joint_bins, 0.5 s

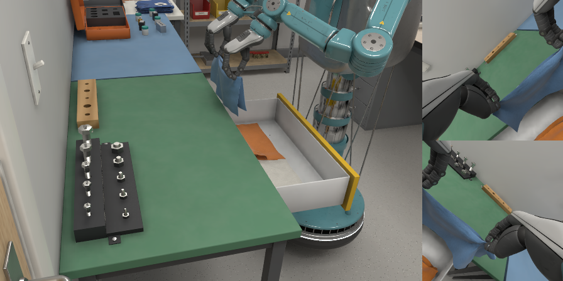R joints 46 2 -51 98 5 -99 52, 495 3 965, -2 0 -100, 100 -1 -2, 0, tips 16 42 123, 22 56 125, 4 54 124. L joints 48 42 -52 116 30 -85 55, 496 191 964, -1 0 -100, -100 0 1, 0, tips 16 -42 122, 21 -55 124, 4 -53 124. Torso joints 362. Base. Camera 873 1246 1430, -24 -81 -53, -96 26 4

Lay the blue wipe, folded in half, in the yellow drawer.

120 117 111 131 118 119 143 0 128 128 128 128 128 128 128 128 128 106 157 136 152 134 139 133 0 128 128 128 128 128 128 128 128 128 128 128 128 128
